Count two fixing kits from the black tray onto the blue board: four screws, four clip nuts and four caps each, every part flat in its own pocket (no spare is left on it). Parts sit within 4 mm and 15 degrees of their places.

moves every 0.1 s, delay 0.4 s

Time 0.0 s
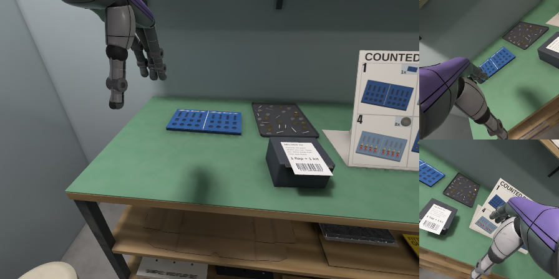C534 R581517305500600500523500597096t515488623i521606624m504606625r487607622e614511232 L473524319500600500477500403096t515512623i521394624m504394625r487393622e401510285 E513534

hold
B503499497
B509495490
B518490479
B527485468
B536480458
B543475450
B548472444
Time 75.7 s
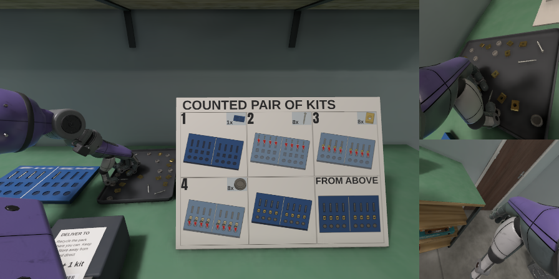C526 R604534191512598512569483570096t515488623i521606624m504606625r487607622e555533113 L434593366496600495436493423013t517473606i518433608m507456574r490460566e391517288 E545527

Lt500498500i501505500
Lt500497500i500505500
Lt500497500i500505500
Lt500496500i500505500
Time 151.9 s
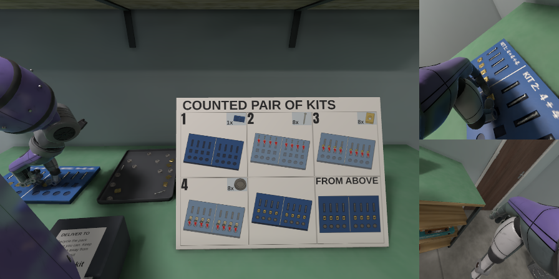C526 R604534191512598512569483570096t515488623i521606624m504606625r487607622e555533113 L385591356496600500600504503004t517468606i519442609m506456564r489458558e410495299 E545527

Lr500500502
hold
L500497500
L500493500
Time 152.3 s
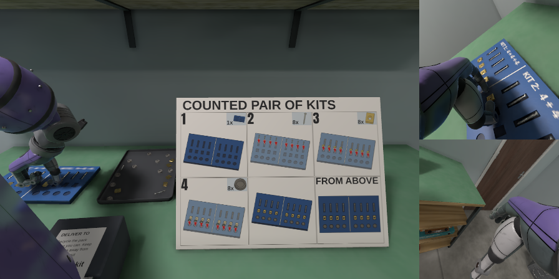C526 R604534191512598512569483570096t515488623i521606624m504606625r487607622e555533113 L385591356496600500600504503010t517471606i518435608m506457574r490460565e410495299 E545527

L504489499500503500500
L511486499500509499500
L522486498500519498500m500500501
L535488497499529497500
L542492496499535497500
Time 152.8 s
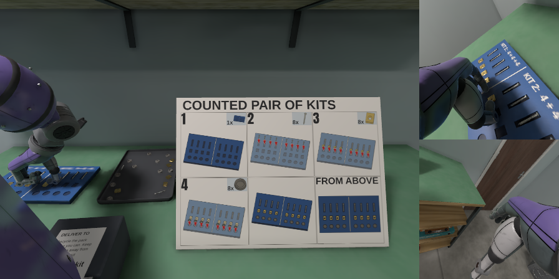C526 R604534191512598512569483570096t515488623i521606624m504606625r487607622e555533113 L385589356496600500600504502010t517471606i518435608m506457574r490460566e410493297 E545527

L544495496499537497500e492491476
L544497496498537497500e483501477
L544499496498537497500e477510479
L545501496498537497500e482511485
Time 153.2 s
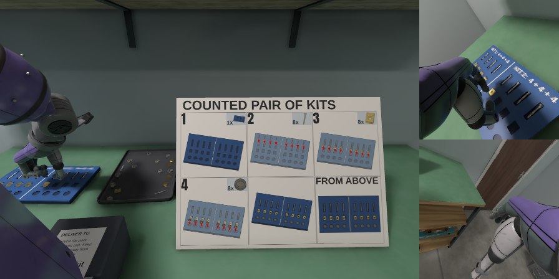C526 R604534191512598512569483570096t515488623i521606624m504606625r487607622e555533113 L399583355500600500593500463009t517471606i518435608m507457574r490460566e411486289 E545527

L545504497498537497500
L539506497498532498500
L527508498498522499500
L515508499499513499500
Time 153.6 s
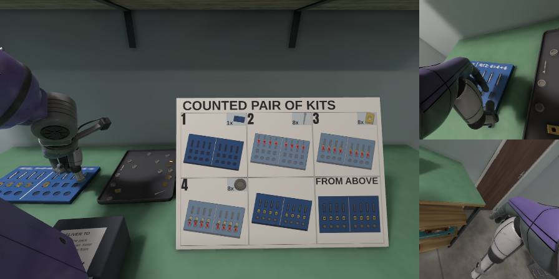C526 R604534191512598512569483570096t515488623i521606624m504606625r487607622e555533113 L416582353502600497564497424009t517471606i518435608m507457574r490460566e404488281 E545527

hold
L501501500
hold
hold
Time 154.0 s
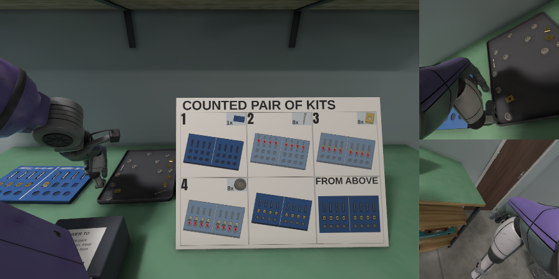C526 R604534191512598512569483570096t515488623i521606624m504606625r487607622e555533113 L431585352501600493527493404009t517471606i518435608m507457574r490460566e402490282 E545527

L507511502
L513521503500499500500
L509521502
L503514500
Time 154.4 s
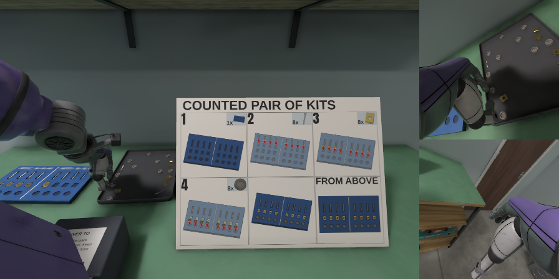C526 R604534191512598512569483570096t515488623i521606624m504606625r487607622e555533113 L431586352502600493526493404009t517471606i518435608m507457574r490460566e402490282 E545527

L501507499
hold
hold
Lt501498500i500503500
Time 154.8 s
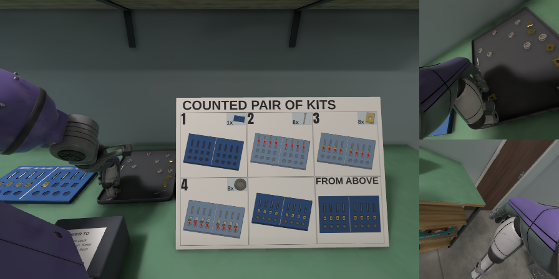C526 R604534191512598512569483570096t515488623i521606624m504606625r487607622e555533113 L435593353502600493527493404009t517471606i518435608m507457574r490460566e401496288 E545527

Lt500495500i500505500
hold
Lt500497500i501505500
Li500505500
Lt500499500
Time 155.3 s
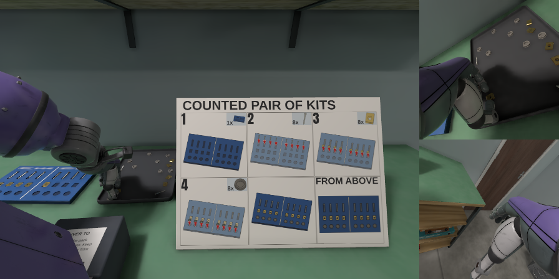C526 R604534191512598512569483570096t515488623i521606624m504606625r487607622e555533113 L435594353502600493527493404006t517468606i518437608m507457574r490460566e401497288 E545527

Lt500498500i500505500
Lt500498500
Lt500502500i500501500
Lt501499498i501502498m500500499r500500499
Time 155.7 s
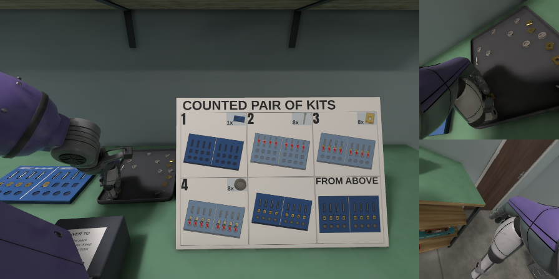C526 R604534191512598512569483570096t515488623i521606624m504606625r487607622e555533113 L435594353502600494527493404000t517465606i518442608m507457574r490460566e401497288 E545527

L500501499t501498498i501503498m500500497r500500497
L500496500t501496498i501504498
L500490500i500504499m500500497r500500497
L499485500m500500497r500500497
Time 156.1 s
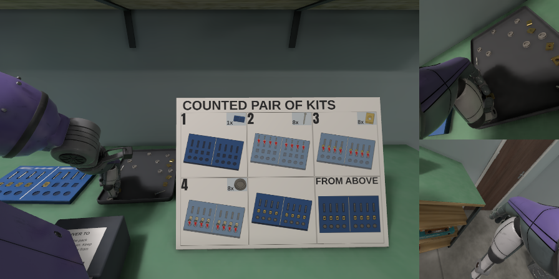C526 R604534191512598512569483570096t515488623i521606624m504606625r487607622e555533113 L435594353502600494527493404000t517465606i519443608m507457574r490460566e401497288 E545527

L500484500m500500497
L500489500t500496498m500500497r500500497
hold
Lm500500497r500499498
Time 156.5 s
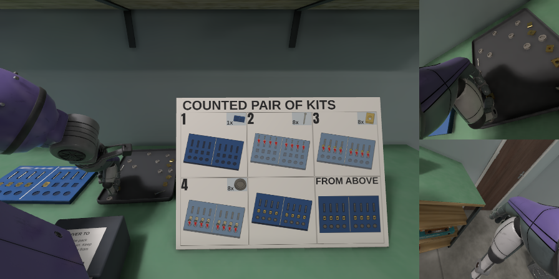C526 R604534191512598512569483570096t515488623i521606624m504606625r487607622e555533113 L435590353502600493527493404000t518465606i519443608m507456570r490460562e401494286 E545527

hold
L500499501500501500500
L495496501499507500500m500499498r500499499
L489492501499513500500
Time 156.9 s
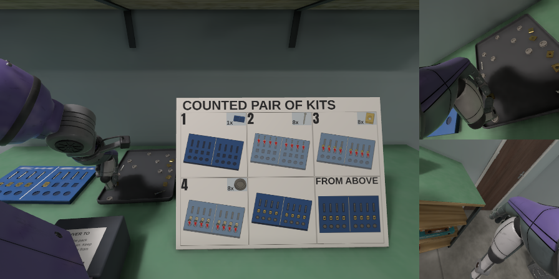C526 R604534191512598512569483570096t515488623i521606624m504606625r487607622e555533113 L435587353502600493527493404000t518465606i518443608m507456567r490460559e402492285 E545527

L485492501500517500500
L484494502500520500500
L482495503500521500500e499496489
L481495503501521500500e482514484
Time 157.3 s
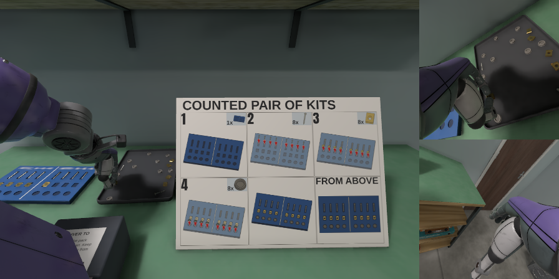C526 R604534191512598512569483570096t515488623i521606624m504606625r487607622e555533113 L432585353501600492514492401001t518465606i518444608m507455564r490458557e403490282 E545527

L481497503501522500500e466534480
L482499502500523500500
L481499502500526500500
L476499502500531500500
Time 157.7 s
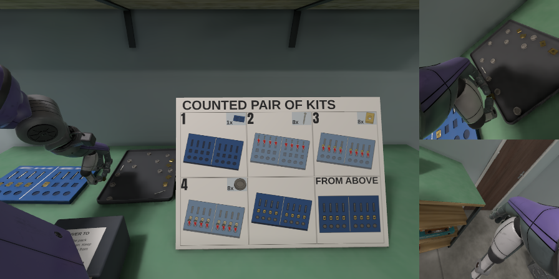C526 R604534191512598512569483570096t515488623i521606624m504606625r487607622e555533113 L424583354499600493483493402001t518465606i518444608m507455564r490458557e400490277 E545527

L473499503499535500500e480555499
L472500504500536500500e489547510
L472501503500536501500
L472501503500536501500
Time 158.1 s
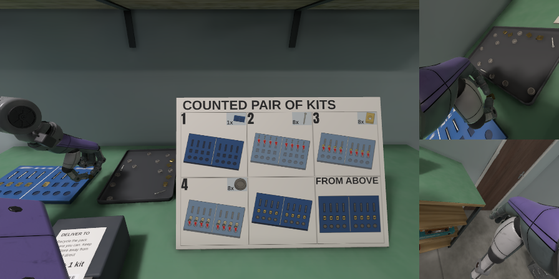C526 R604534191512598512569483570096t515488623i521606624m504606625r487607622e555533113 L414582355497600494445493417001t518465606i518444608m507455564r490458557e386511270 E545527

L472502503500536501500
L471504504500536501500
L474506503500531501500
L482508502500522501500
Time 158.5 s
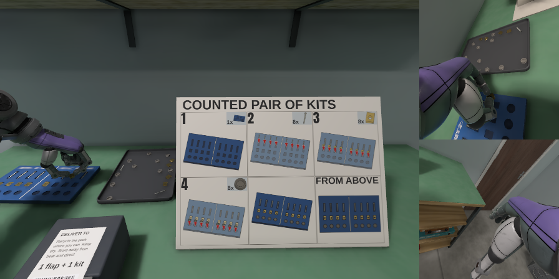C526 R604534191512598512569482570096t515488623i521606624m504606625r487607622e555533113 L402582356495600497410494456001t518465606i518444608m507455564r490458557e384527276 E545527

L490507501500513502500
L495503500
L498501500499501501500
hold
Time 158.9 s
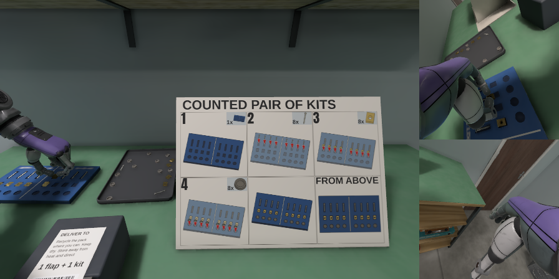C526 R604534191512598512569483570096t515488623i521606624m504606625r487607622e555533113 L393585357495600500400495495001t518465606i518444608m507455564r490458557e389532289 E545527

hold
hold
L500506499500500501500
L499513499501500501500
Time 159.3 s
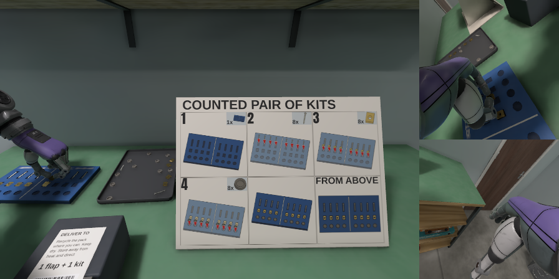C526 R604534191512598512569483570096t515488623i521606624m504606625r487607622e555533113 L392586357494600499400494497001t518465606i518444608m507455564r490458557e390532292 E545527

L499512499
L500508500
L500504500t500497499i501504497r500499500
hold
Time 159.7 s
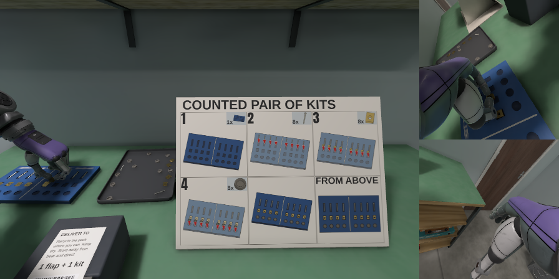C526 R604534191512598512569483570096t515488623i521606624m504606625r487607622e555533113 L392589357493600500400493497001t518465606i518444608m507455564r490458557e389533291 E545527

hold
Lt500497499i500503499
Lt500499499i500501500
Lt500500499i500499501
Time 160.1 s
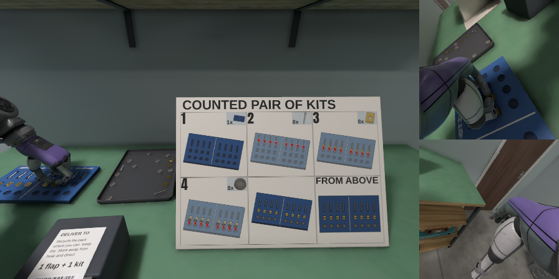C526 R604534191512598512569483570096t515488623i521606624m504606625r487607622e555533113 L392590357493600500400493497001t517465607i519444607m507455564r490457557e389533291 E545527

L500499500t500501500i500498500
L500495500t500503500i500497500
L501490500500499500500t500505500i499494500m500501503r500501502
L508486504500495500500t500507500i499491500m500501506r500501505
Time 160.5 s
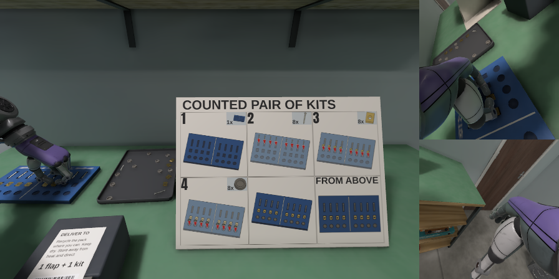C526 R604534191512598512569483570096t515488623i521606624m504606625r487607622e555533113 L392590357493600500400493497001t517466606i519444608m507455564r490457557e389533291 E545527

L518483509500489500500m500501507r500501505
L534484517500479500500m500500506r500501505
L549486524500470500500r500501504
L556489527500465499500m499500503r500501503
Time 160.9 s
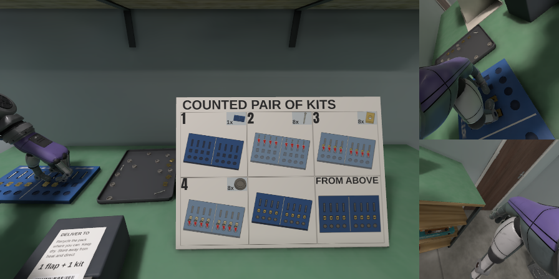C526 R604534191512598512569483570096t515488623i521606624m504606625r487607622e555533113 L393587358493600500400493494009t517471606i518437608m507456567r490458560e389532290 E545527

L558492528500463499500
L559496528501463499500m500500501
L559498528501463500500
L557500527501464500500e515496524
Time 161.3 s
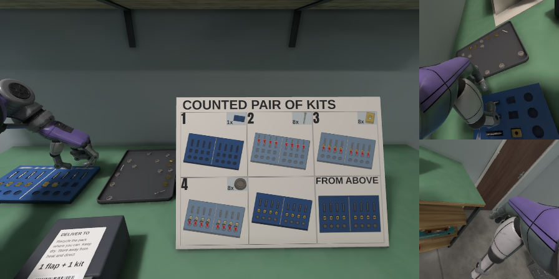C526 R604534191512598512569483570096t515488623i521606624m504606625r487607622e555533113 L415580368493600496414492450013t518473606i518433607m506457574r490460566e388528288 E545527

L558503527501465499500
L556506528502466499500
L554510527501466500500
L542513520501473500500
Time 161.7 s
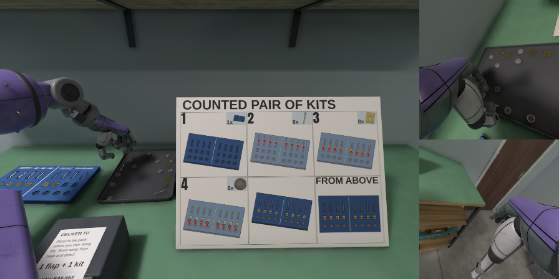C526 R604534191512598512569483570096t515488623i521606624m504606625r487607622e555533113 L440580380496600493452491413013t517473606i518433607m506457574r490460566e393524296 E545527

L528514513501482501500
L513510507501491501500
hold
hold
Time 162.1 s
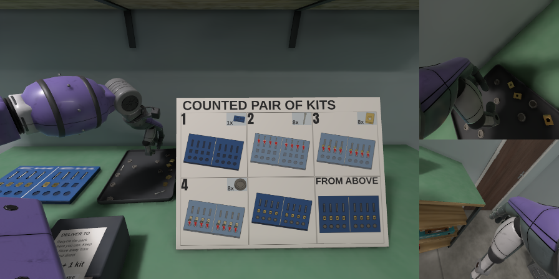C526 R604534191512598512569483570096t515488623i521606624m504606625r487607622e555533113 L459584389500600492493492401013t517473606i518433607m506457574r490460566e405535312 E545527

hold
hold
L507510500
L513520499
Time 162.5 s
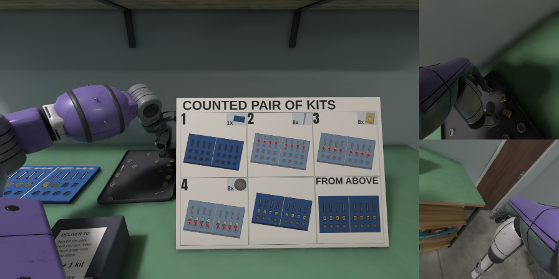C526 R604534191512598512569483570096t515488623i521606624m504606625r487607622e555533113 L462586391500600493498493400013t517473606i518433607m506457574r490460566e409538315 E545527

L510521499500501500500
L503515500
L500507500
hold
hold
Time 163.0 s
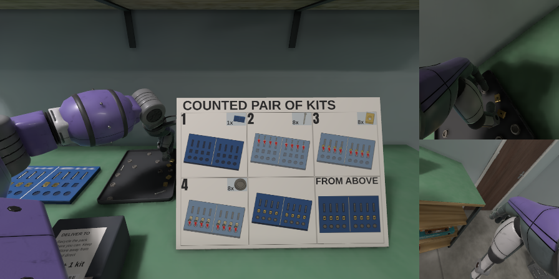C526 R604534191512598512569483570096t515488623i521606624m504606625r487607622e555533113 L465591390500600493497493400013t517473606i518433607m506457574r490460566e410540316 E545527

L500502500t500498500i500502500
Lt500496500i500505500
Lt500496501
Lt500496501i500505500
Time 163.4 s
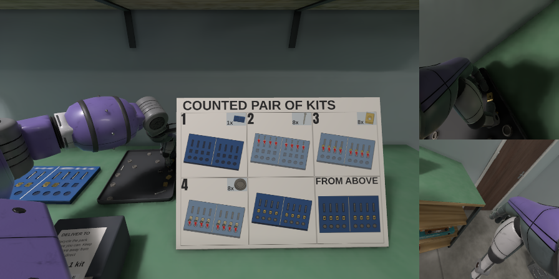C526 R604534191512598512569483570096t515488623i521606624m504606625r487607622e555533113 L465593391500600493497493400013t517473606i518433607m506457574r490460566e411541316 E545527

Li501505500
Lt500498500
Lt500498500i500505500
Lt500497500i500505500
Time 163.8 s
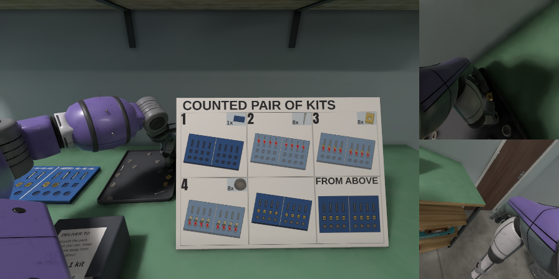C526 R604534191512598512569483570096t515488623i521606624m504606625r487607622e555533113 L465593391500600493497493400007t517469606i518438608m506457574r490460566e411541316 E545527

Lt501500499i500501499
Lt501498498i501503498m500500497r500500498
Lt501497498r500500497
L500497500i501504499m500500497
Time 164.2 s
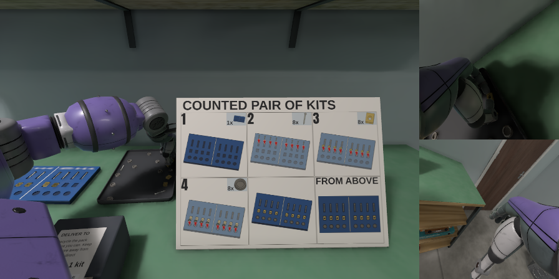C526 R604534191512598512569483570096t515488623i521606624m504606625r487607622e555533113 L465593391500600493497493400004t517468607i518441608m506457574r490460566e411541316 E545527

L500491500m500500497r500500497
L500485500t499497498m500500497r500500497
L500484500m500500497
L500489500m500500497r500500497
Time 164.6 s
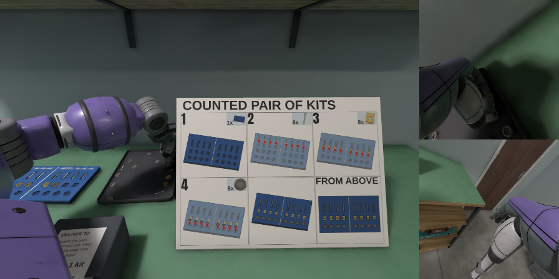C526 R604534191512598512569483570096t515488623i521606624m504606625r487607622e555533113 L465593391500600493497493400003t518467606i519441608m507457572r490460563e411541316 E545527

hold
Lm500499498r500499498
hold
L499499499
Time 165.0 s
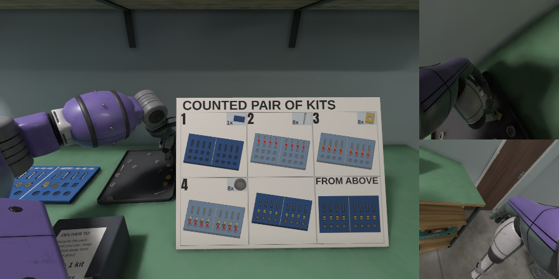C526 R604534191512598512569483570096t515488623i521606624m504606625r487607622e555533113 L465588391500600493497493400003t518467606i519441608m507457567r490460560e411540316 E545527

L492497491500504500500t500497499i501505497m500500499r500499499
L482496482500510499500
L469499469500517500500e466464465
L461503461500522500500e464458455
L468508468500518499500
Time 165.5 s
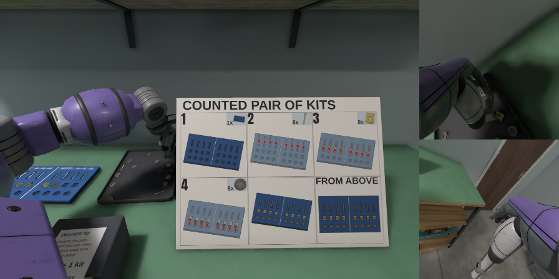C526 R604534191512598512569483570096t515488623i521606624m504606625r487607622e555533113 L464587389499600493494493400004t518467606i519441608m507456565r490458558e409538314 E545527

L478512479500511499500
L490513490499506500500
L497510497499502500500
L500507500
